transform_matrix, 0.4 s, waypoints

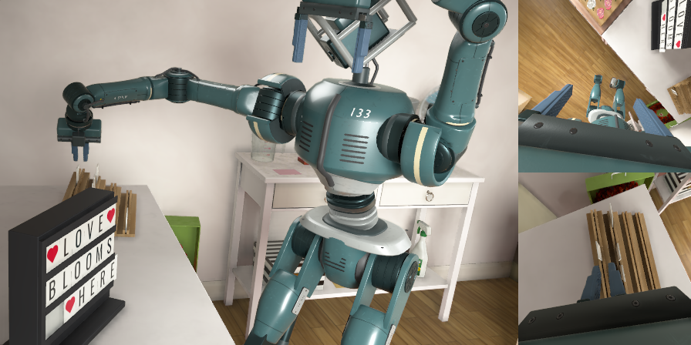R 315 -673 175, -32 -36 -88, -77 64 2, 15. L 399 120 556, 0 0 -100, 0 -100 0, 110. Base. Camera 1288 646 637, -78 -56 -28, -61 79 11
right matrix: -0.555 -0.768 -0.320 0.315 -0.681 0.640 -0.356 -0.673 0.478 0.020 -0.878 0.175; gripper: 0.015
left matrix: 1.000 0.001 0.001 0.399 0.001 -1.000 -0.001 0.120 0.001 0.001 -1.000 0.556; gripper: 0.110
base: 0.000 0.000 0.000

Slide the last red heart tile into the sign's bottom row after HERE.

right matrix: -0.573 -0.751 -0.329 0.304 -0.654 0.661 -0.369 -0.702 0.494 0.004 -0.869 0.171
left matrix: 1.000 0.001 0.001 0.399 0.001 -1.000 -0.001 0.121 0.001 0.001 -1.000 0.556
